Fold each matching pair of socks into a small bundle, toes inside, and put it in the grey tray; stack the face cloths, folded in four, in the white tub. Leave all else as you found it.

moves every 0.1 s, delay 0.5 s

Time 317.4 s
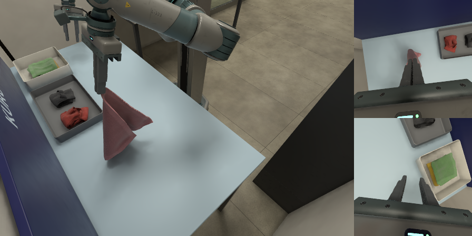C553 R355653504484594470403480490040e350600608 L443604359475594478434501575003e533581388

R532497492496511495500 L493487539
R532497491495511495500 L490492537
R532497490494511494500 L486495536
R533497490494510494500 L483496537e485483504
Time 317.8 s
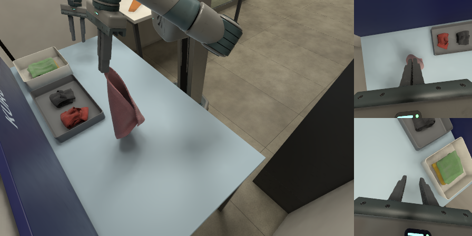C553 R363652503484594470401483501040e350599604 L444597371475594477434500575003e534578389

R533497489493510494500e500499484 L480497538e483480505
R533497489493510494503 L478497540e480478506
R532497489493510494500 L476497541e477478507
R531497489493510494500 L474497542e474477508
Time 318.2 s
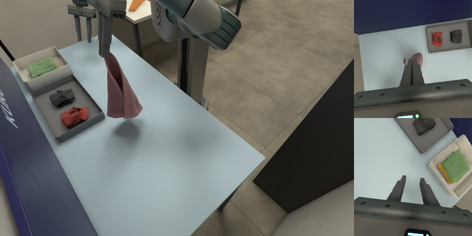C553 R372651500484593467402488513043e350598600 L443593383475594477433501574003e532573390

R530497489493510494500 L473498543
R529497490493509494500 L472498542
R528497490493509495500 L472498542
R527497490494508495500 L473498541
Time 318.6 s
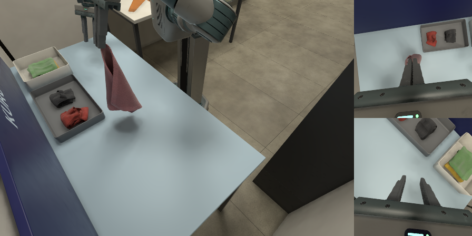C553 R383651496486592462403496526046e350598594 L436592396475594477433501574003e525566392

R526497490494508495503 L473498540e469478512
R524497491494508495500 L475498538e471479513
R522497492494507496500 L476498535e472480513
R520498493495506496500 L478498532
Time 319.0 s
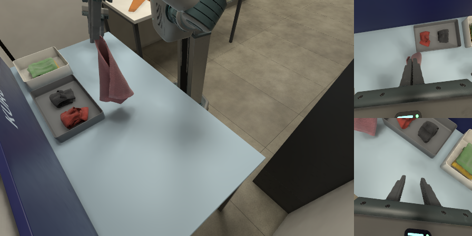C553 R392650492487589457407504536046e350599588 L427592408475594477433501574003e516559395

R517498494496506496500 L480498529
R515498495496505497500 L484499525
R513498496497504498500 L487499520
L492499514
